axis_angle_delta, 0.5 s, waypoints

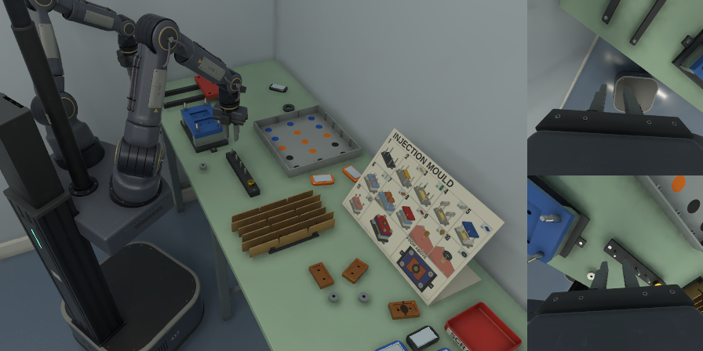R 429 -229 113, 0 0 -100, 27 -96 0, 26. L 443 271 156, 0 -1 -100, 0 -100 1, 30. Base. Camera -502 -1065 1058, 59 44 -67, 60 -80 0

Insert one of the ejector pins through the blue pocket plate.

right position: 0.1 0.0 -5.4; rotation: -0.28 -0.59 0.75 0.6
left position: 0.0 0.0 0.0
base: 0.0 0.0 0.0
